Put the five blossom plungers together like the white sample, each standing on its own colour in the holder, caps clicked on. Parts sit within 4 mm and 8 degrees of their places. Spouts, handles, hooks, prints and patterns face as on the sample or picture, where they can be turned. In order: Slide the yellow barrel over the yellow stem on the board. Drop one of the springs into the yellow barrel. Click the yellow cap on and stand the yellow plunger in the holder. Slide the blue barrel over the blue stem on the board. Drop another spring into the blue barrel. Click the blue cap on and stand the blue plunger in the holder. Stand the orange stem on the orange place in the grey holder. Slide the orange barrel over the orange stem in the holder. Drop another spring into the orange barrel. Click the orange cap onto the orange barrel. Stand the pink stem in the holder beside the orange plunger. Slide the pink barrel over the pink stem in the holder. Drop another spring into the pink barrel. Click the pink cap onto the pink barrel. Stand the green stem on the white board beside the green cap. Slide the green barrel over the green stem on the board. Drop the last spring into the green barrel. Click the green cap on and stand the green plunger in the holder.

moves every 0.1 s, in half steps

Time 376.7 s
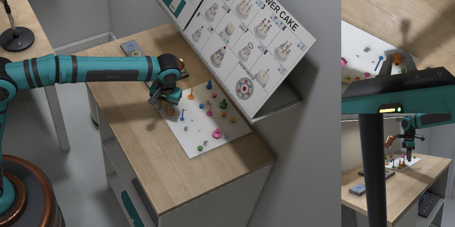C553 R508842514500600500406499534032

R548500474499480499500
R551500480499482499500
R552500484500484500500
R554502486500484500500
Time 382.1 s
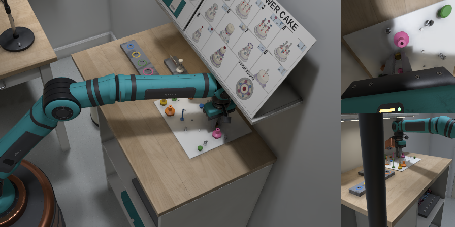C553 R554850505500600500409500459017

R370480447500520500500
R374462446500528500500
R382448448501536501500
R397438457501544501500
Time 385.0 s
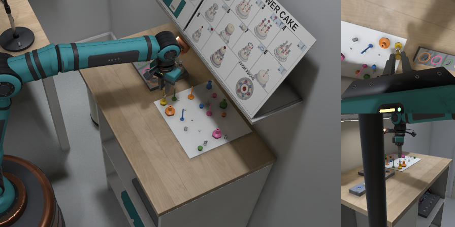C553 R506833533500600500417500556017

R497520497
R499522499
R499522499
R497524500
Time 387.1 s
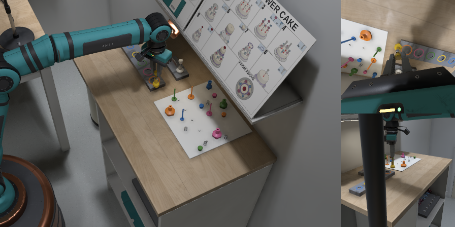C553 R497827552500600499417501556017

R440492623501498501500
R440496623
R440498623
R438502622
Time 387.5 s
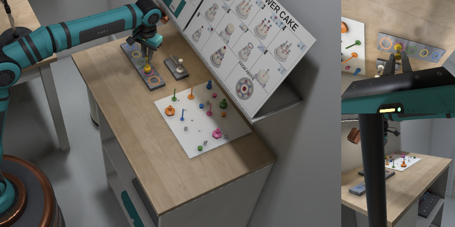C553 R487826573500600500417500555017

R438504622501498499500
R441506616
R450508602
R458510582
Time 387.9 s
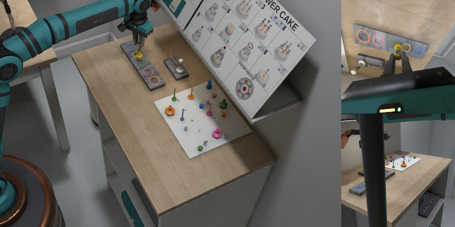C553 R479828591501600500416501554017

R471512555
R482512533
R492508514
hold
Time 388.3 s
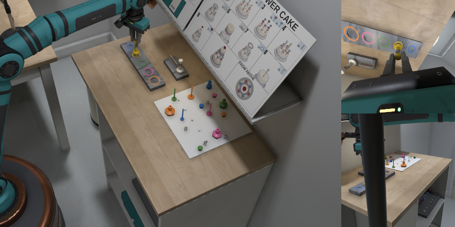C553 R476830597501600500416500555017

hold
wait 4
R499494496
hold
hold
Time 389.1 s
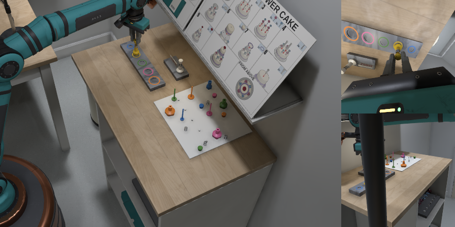C553 R476830597501600500416500554017

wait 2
R500504497
R500514494
R500520494
R501522496
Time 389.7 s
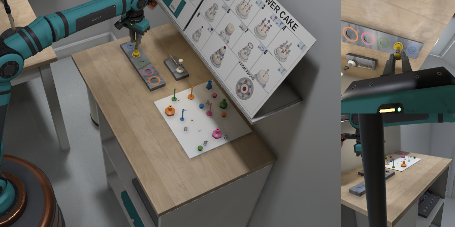C553 R476832597500600500416500554017

R500516497
hold
hold
hold
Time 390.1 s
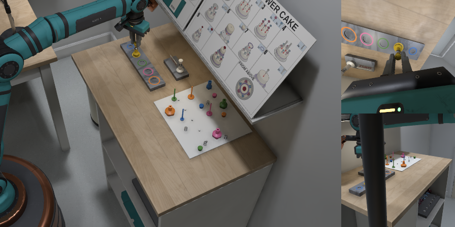C553 R476833596501600500416500554017

hold
R499498499
R499494499
hold
R497496500
R497498500
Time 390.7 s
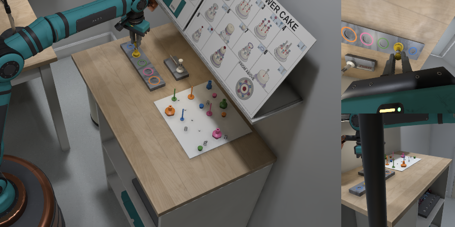C553 R476833597500600500416500554017

R499502499
R499504499
R500504497
hold
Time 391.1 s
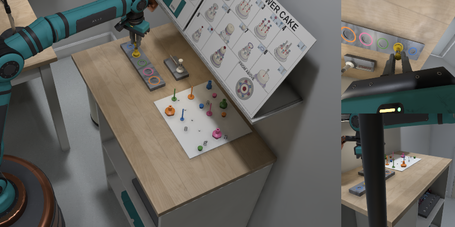C553 R476834597500600500416500554017

hold
hold
R499498499500500500512
hold
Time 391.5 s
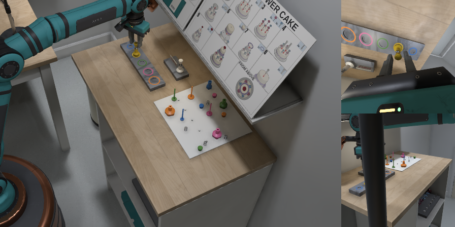C553 R476834597500600500416500554029

R499498499
hold
R501488496
R506472491504504499500
R515460479508510494500
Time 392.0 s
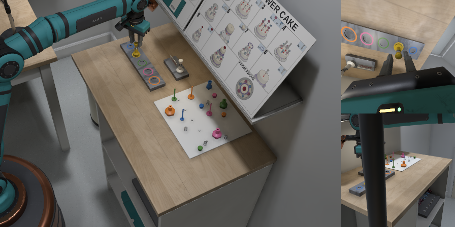C553 R476832596501600501417500555029

R531458457517518489500
R548466440523526483500
R560478430525530480500
R573488423525530477500
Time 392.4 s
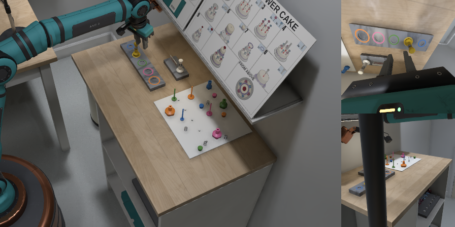C553 R484827588510599512425500566029

R584498418524530476500
R596506415521528476500
R607514415520524477500
R614518419518520479500
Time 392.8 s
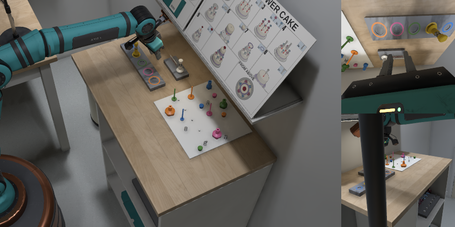C553 R500829574525595521436500577029

R618518423517518477500
R621514429517518474500
R624508434518520470500
R628506444520522469500
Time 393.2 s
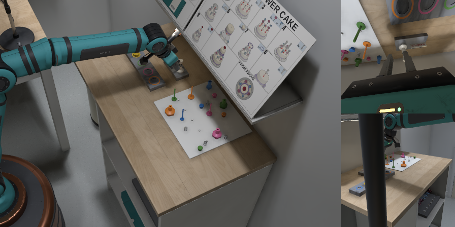C553 R519831563540588527444500583029

R631508453520524466500
R633518463517524469500
R633526471514524472500
R624534480510522479500
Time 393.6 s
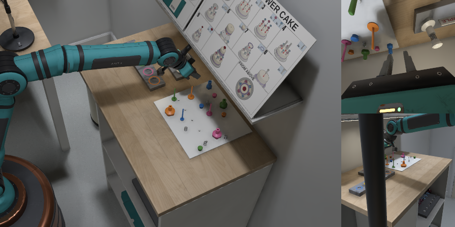C553 R541835557557577528456500590029

R606534487507518482500
R576526494504514487500
R542516497503510491500
hold
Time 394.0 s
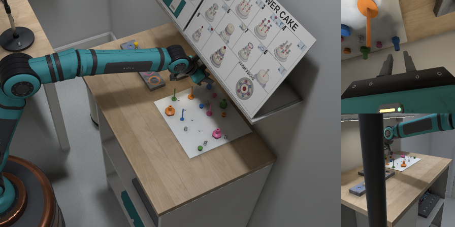C553 R553839555564573526463500593029

R503500500500504497500
R500498500500502497500
hold
hold
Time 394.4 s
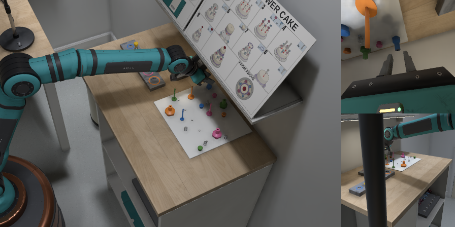C553 R554839555565572525464500593029

hold
R497500500
R496512501
R494524500
R494532500
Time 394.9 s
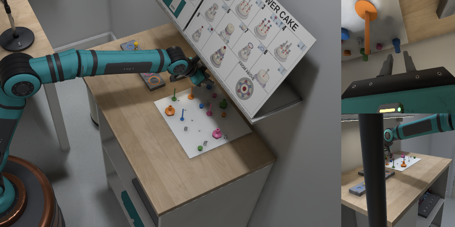C553 R553842555565572525464500593029

R496530501
R497520500
hold
hold
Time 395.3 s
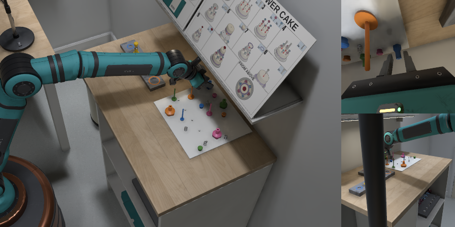C553 R553845555565572525464500593029

hold
hold
R497498500500500500471
hold
hold
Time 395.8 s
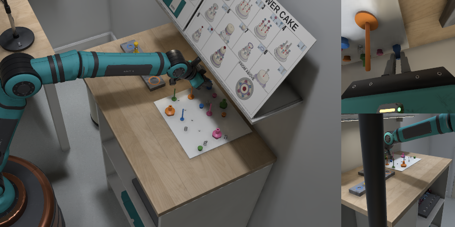C553 R553845555565572525464500593013

hold
R497486500
R497468497500498500500
R491448489500488500500
R481434473500476500500
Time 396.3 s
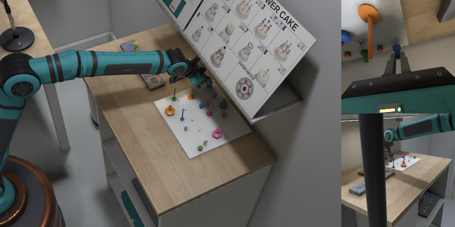C553 R552841554564572527461500592013

R467434454500464500500
R453444434500458500500
R439460417500458500500
R427476406500462500500
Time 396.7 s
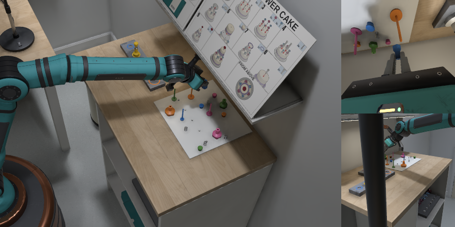C553 R545833544557572540442500582013

R417486399500468500500
R408490397500476500500
R405484400500482500500
R402472406
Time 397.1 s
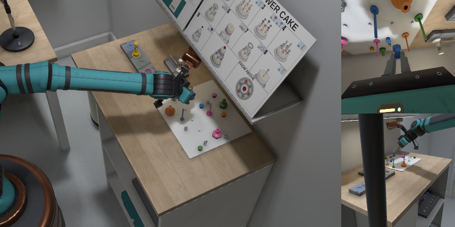C553 R531831527551571548432500573013

R419466414
R450466422
R483476438
R504492459
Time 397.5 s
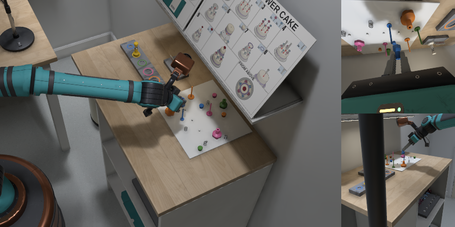C553 R523826515550572548431500572013

R508498477
hold
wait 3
R499498501
hold
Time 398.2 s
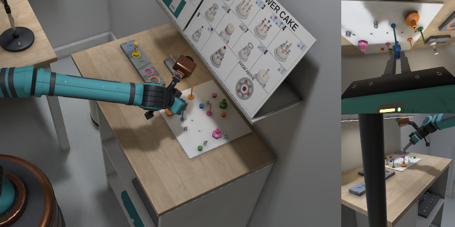C553 R524827513550572548431500572013

hold
R499506501
R497524503500498500500
R497544503
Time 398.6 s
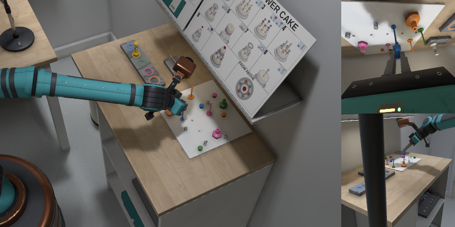C553 R525829513550572548430500572013

R497558503
R497566500
R497568500
R497562500
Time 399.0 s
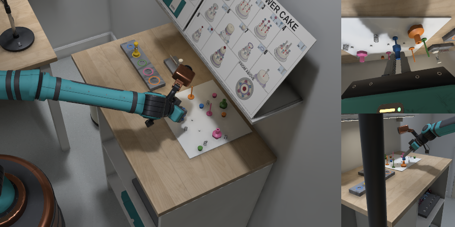C553 R525840513550572549430500572013

R497548500
R497532500
hold
hold
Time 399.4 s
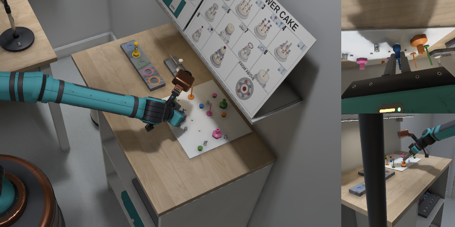C553 R525845513550572549430500572013

hold
R496498501500500500512
hold
hold
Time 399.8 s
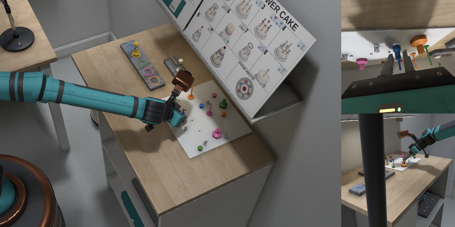C553 R524846514550572549430500572025

hold
R499494501
R499478501
R500456500
R500428497497502503500
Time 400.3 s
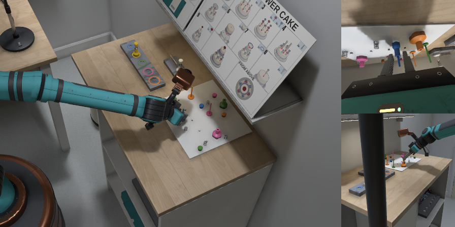C553 R525842514550572549430500572025

R504414490492506509500
R520428469486512517500
R538454447479516524500
R555484428475520528500
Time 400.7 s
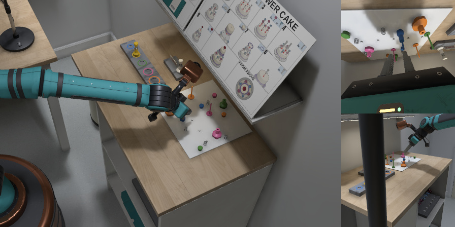C553 R528832508545580540435499576025

R560502419473522533500
R563510416473522533500
R562516415475522534500
R559524418475522534500
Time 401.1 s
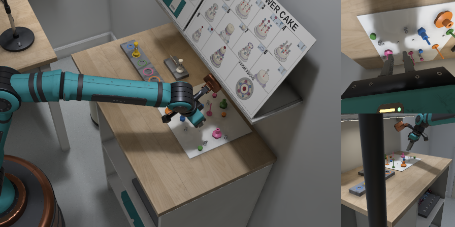C553 R539834495532592523444499583025

R555534425476520535500
R541548442478520534500
R525558457482518530500
R510552476487512521500
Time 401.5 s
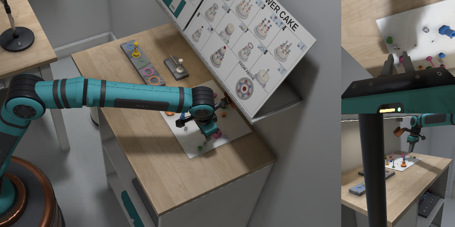C553 R546842485516598509454499589025

R503536489492506511500
R499518496
R497508500
hold
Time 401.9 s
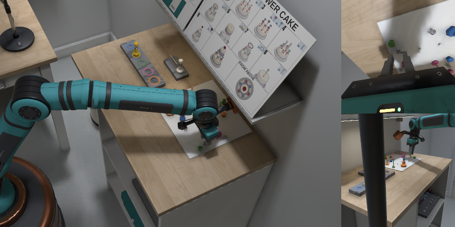C553 R546846484513599506455500590025

hold
hold
hold
R497506500500502500500
R496516501
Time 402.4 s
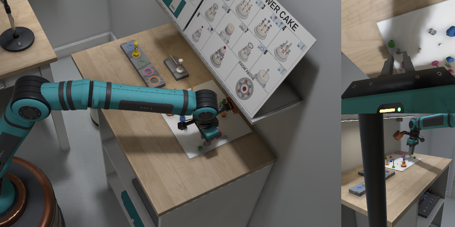C553 R546847484513599506456500590025

R496522501
R499520501
R499512501
hold
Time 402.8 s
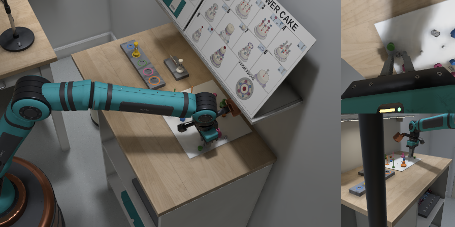C553 R546850484513599506456500590025

hold
hold
R497496500500500500475
hold
hold
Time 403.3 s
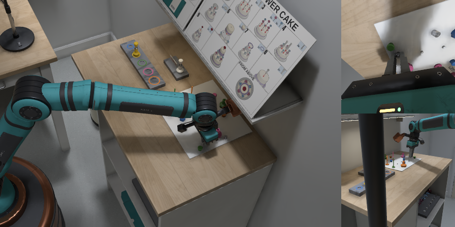C553 R546850484512599506456500590011

hold
R496494501
R496480504
R492464511
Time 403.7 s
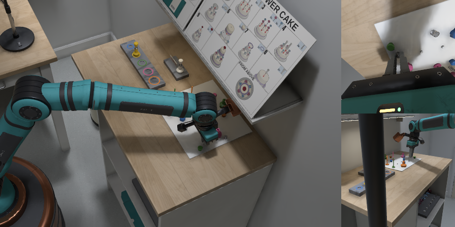C553 R546849485512599506456500590010

R476448533
R458440557
R441436580
R431440592
